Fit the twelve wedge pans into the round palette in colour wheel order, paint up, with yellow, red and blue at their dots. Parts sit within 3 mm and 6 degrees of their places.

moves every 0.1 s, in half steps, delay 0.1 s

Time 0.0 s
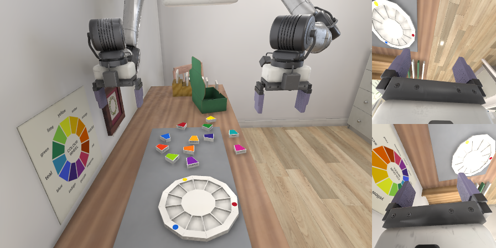C527 R454556389500600500600500497094e442537465 L560558377500600500600500497094e610518441

hold
R500494500 L500494500
R500480500e500482500 L500480500e500482500
R500466498e500464500 L500466500e500464500
R500462498e500456502 L500462498e500458500
R500470500e500466502 L500470500e500466500
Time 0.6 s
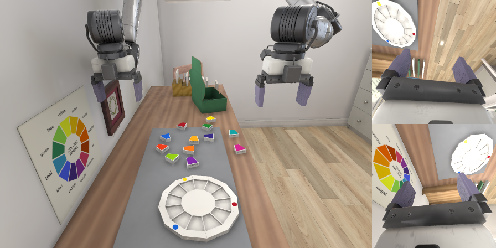C527 R454551389500600500600500497094e442533465 L560553377500600500600500497094e610514441

R500486502e500482502 L500484502e500484500
hold
L500500500
hold
hold
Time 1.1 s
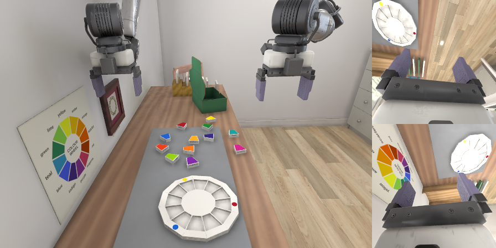C527 R454548389500600500600500497094e442529465 L560550377500600500600500497094e610510441

R504498502 L498502504500504500500
R511498507 L495504511500508500500
R524498517498502498500e495504513 L491508527498522500500
R537498528498504496500e490506521 L485514546496536500500
R541496540495504495500e491510529 L477522565496548500500
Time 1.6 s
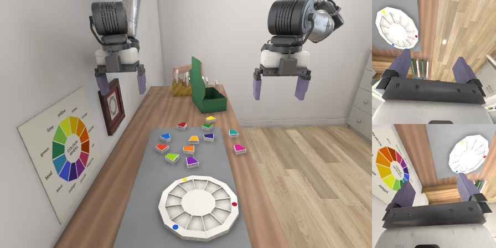C527 R458547392501600499600499496094e442529466 L558551381500600499599500484094e611510442

R544494545495504495500e494512535 L474524573496558502500
R544494547495504495500e498514536 L473524578496562502500
R544496547495504495500e506514538 L473524578496562502500
R542496549495504495500e511514541 L471524578496562504500
R542494549495504495500e515512541 L471524578496562504500
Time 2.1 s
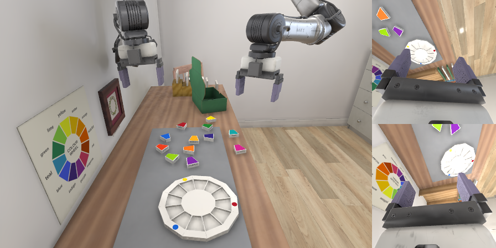C527 R470546404506600494599494492094e441533476 L551558401497600496575500434094e618512450

R544494547495504495500 L471526580496562504500
R544494547495506495500 L471524580498562504500
R542494547495506495500 L471524580498562504500
R542494547495504495500 L471524580499562506500
R542494549495504495500 L471524582501562506500
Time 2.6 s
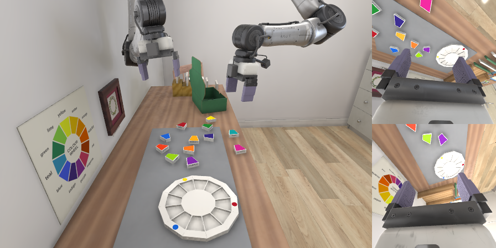C527 R482544418510599489599488487094e447536487 L543564423490599497525500403094e622513456

R542494549495504495500 L473524580501562506500
R536494548493504495500 L471524580501562506500
R530494547493504495500 L471524582500562504500
R520494548496504496500 L469524582503562506500
R510494549496504496500 L473524582503562506500
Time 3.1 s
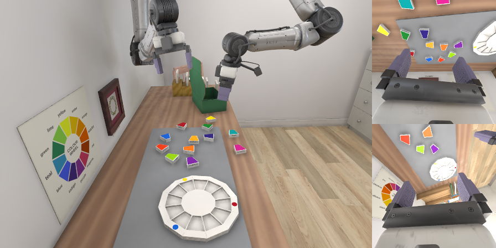C527 R491542431514597483597483484094e451538500 L535571446485599505466500406094e621515459

R506494550493504495500 L475524579502562504500
R504496548495504495500 L473524578502560504500
R501496540496502496500 L476520567504552504500
R502496532496502496500 L484516554504542502500
R500498520 L490510533502526502500
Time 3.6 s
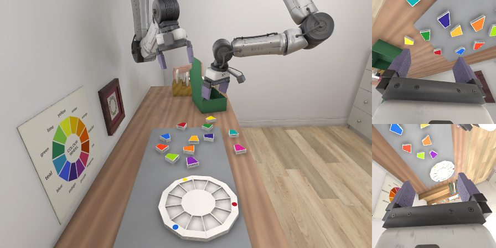C527 R493541443517596478596478482094e450537515 L528577466487598516422500437094e615518458

R501500510 L494504517500512502500
L498502504500504500500
hold
hold
L500498498500500500500
hold
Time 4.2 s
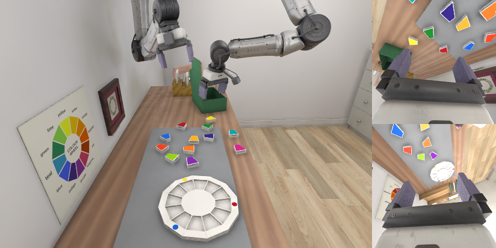C527 R493541445518596477596478482094e449536518 L527578470488598517417500445094e613519457

L500500500 B501500495
B502500486
B503500475
B504500465
B505500456
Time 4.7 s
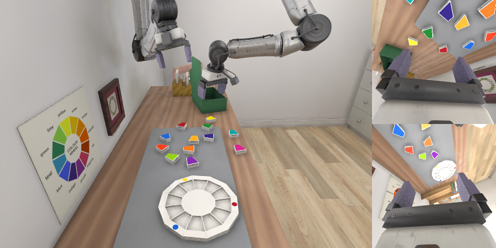C527 R490541446517596476595478478094e450536520 L525578468489598518414500448094e610519453

B506501448
B507501441
B509501435
R498498501 B510502429
B510502425
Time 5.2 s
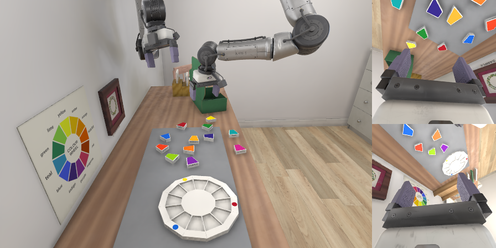C527 R477541449512596473588478459094e453536530 L516578464493598520406500467094e597519431

B509503423
B509504421
B510504421
B510505422
B509506425
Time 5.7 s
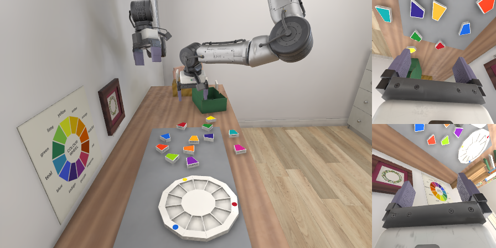C527 R462541457504596471573478435094e463536542 L504578460499598521400500496094e571519405

B508505430
B507505434
B505505441
B505505448
B504504456
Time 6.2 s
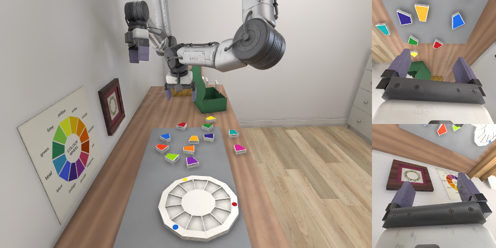C527 R453541467496596471553478418094e475536549 L494578459505598520402500522094e544519389

B503503465
B502502475
B501502484
hold
hold
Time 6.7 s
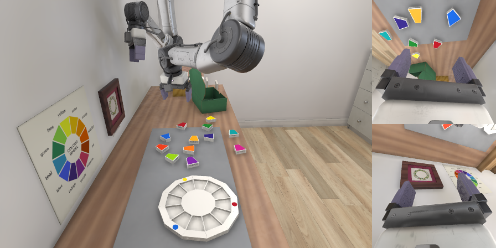C527 R450541473492596472543478412094e482536551 L489578460507598520406500534094e531519384

hold
hold
L500500500500500500472
L497504501500504500500
L493512500497508501500
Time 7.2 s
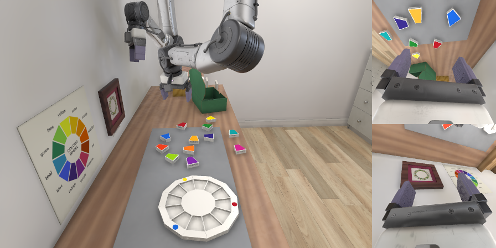C527 R450541473492596472543478412094e482536551 L489578460507598520406500534094e531519384

L486528501494518503500
L478542501493532505500
L469554501490542506500
L464562502489546507500
L463564504488546509500
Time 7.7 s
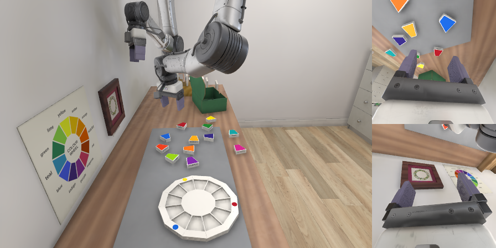C527 R450541473492596472543478412094e482536551 L484589460507599511419500558066e522520388

L464564502490546510500
L465558501491544511500
L471548502494536510500
L481530501496522507500
L490516501498512503500
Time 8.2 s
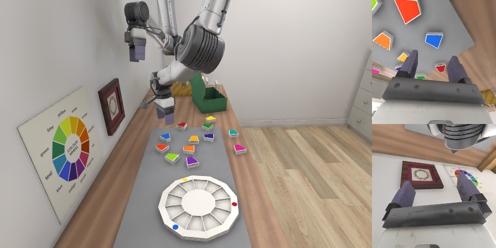C527 R450541473492596472543478412094e482536551 L475605461501600501447500585066e510522396

hold
hold
hold
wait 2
L501504498500500500492
L501512498
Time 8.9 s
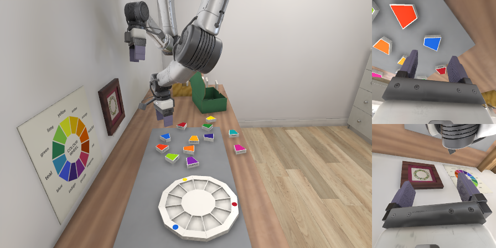C527 R450541473492596472543478412094e482536551 L474606461500600500450500587066e509522398

L502524497500502500500
L504536498500504500500
L503542495500504500500
L503540495500504500500
L502526497
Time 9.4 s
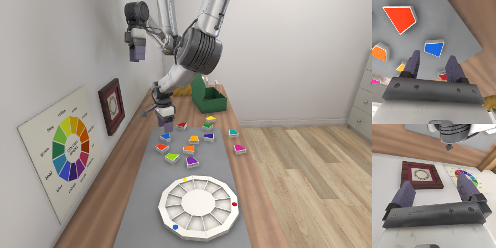C527 R450541473492596472543478412094e482536551 L475615460500600500452500588058e509524400

L501514498
hold
hold
hold
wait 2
L498508499
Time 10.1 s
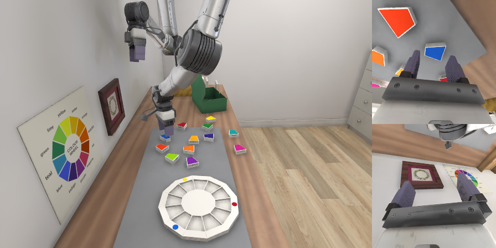C527 R450541473492596472543478412094e482536551 L475617459500600500453500588058e510524402

L497518498
L497528501
L499530502500500500490
L499522502
L500512500500500500480
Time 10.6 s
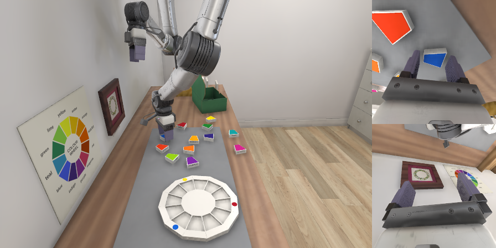C527 R450541473492596472543478412094e482536551 L474623459500600500453500588058e509526406

hold
hold
L500500500
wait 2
L500498500
L500488500
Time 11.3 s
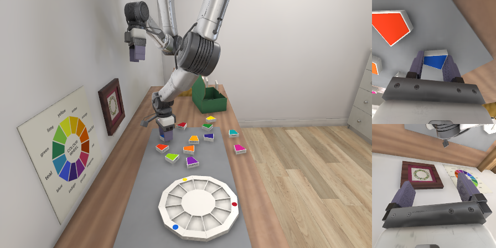C527 R450541473492596472543478412094e482536551 L474624459500600500453500588043e509526407

L501476498
L500456496
L502444489500496500500
L504446472500484500500
L509458448500472500500
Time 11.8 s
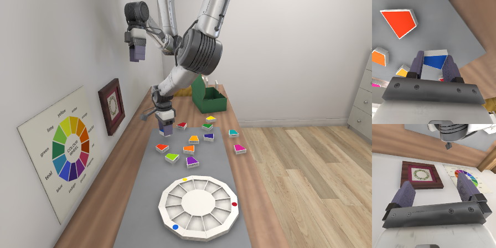C527 R450541473492596472543478412094e482536551 L474615458500600500452500588043e510524400

L516476421501460498500
L516490405501452498500
L517498399500448500500
L520500398500446500500
L521500396500444500500
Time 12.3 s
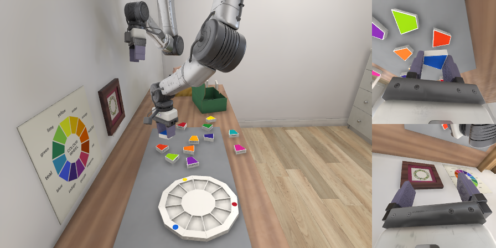C527 R450541473492596472543478412094e482536551 L478609437500600500422500563043e522518385

L519500395500444500500
L519500395498446499500
L519500395498446499500
L520502398500446500500
L521502396500446500500
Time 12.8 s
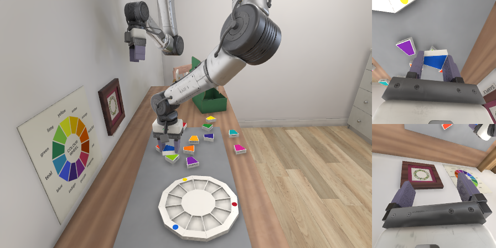C527 R450541473492596472543478412094e482536551 L483609408500600500401500515043e537512374

L519500395500446500500
L517500394499446502500
L518500397500446500500e520478481
L520500398500446500500e514480483
L518500397498446499500
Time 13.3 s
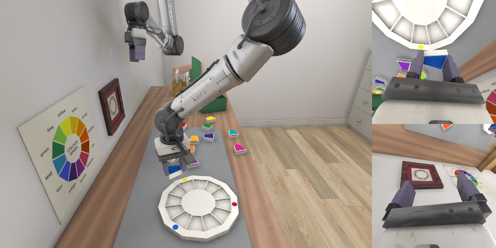C527 R450541473492596472543478412094e482536551 L489609380500600501407500463043e546506369

L518500397498446499500
L516500408500452500500
L515502423500460500500
L510508450500472500500
L502514476500486500500
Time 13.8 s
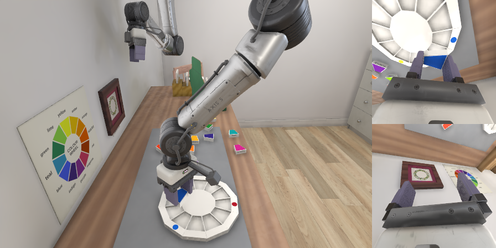C527 R450541473492596472543478412094e482536551 L494609354500600500434500425043e548504367

L501518491
L501516498
L500512500
hold
L500502500
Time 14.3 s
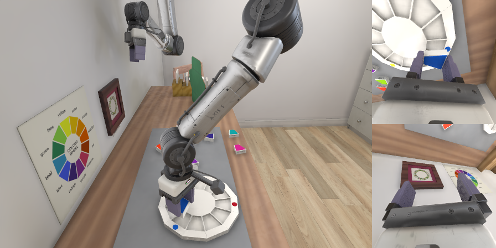C527 R450541473492596472543478412094e482536551 L494613350500600500439500421043e545506369

hold
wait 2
L501500498
L503502495500498500500
L506508494
L506516494
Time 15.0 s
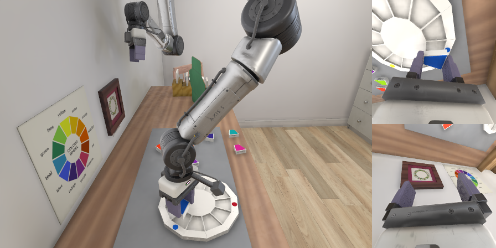C527 R450541473492596472543478412094e482536551 L494614350500600500439500421043e545506369

L505526496
L501530498
L500528500
L500524500
L500516500
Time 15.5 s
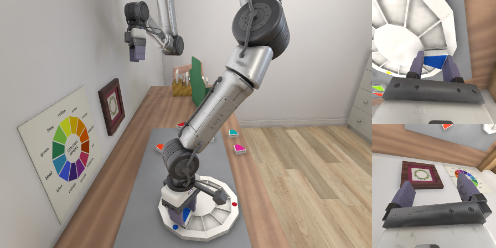C527 R450541473492596472543478412094e482536551 L495621349500600501440500420043e541511373

hold
L501514503499500502500
hold
hold
L501510503
L501506505
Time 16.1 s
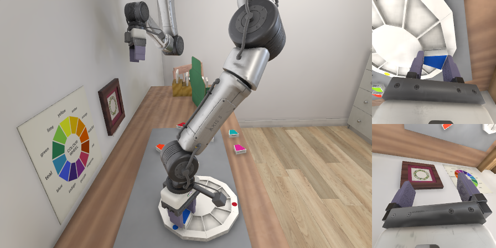C527 R450541473492596472543478412094e482536551 L495621349501600500440501420043e540511373

L501500505
L500498507
L501500503
L500504500
L500508500
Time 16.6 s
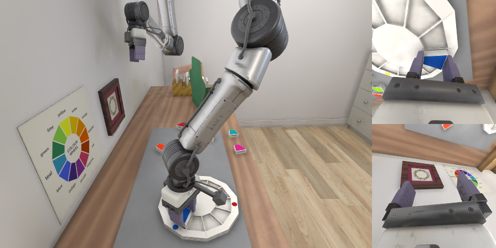C527 R450540473492596472543478412094e482536551 L495621349500600500440500420043e541511373

L500512500
L501512503
hold
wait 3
L502502501500500500515
hold
